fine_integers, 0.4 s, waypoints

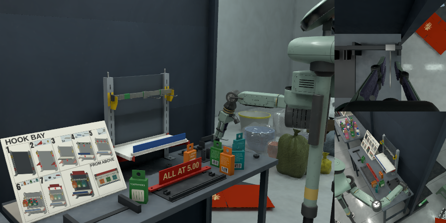R 808 -263 69, 32 0 -95, -1 -100 0, 22. Base. Camera -335 1268 575, 71 -68 -19, -69 -72 0
80761,-26289,6865,30999,-134,5076,2199,0,0,0

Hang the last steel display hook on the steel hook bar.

81492,-26356,4491,30985,-147,5092,2200,0,2,0
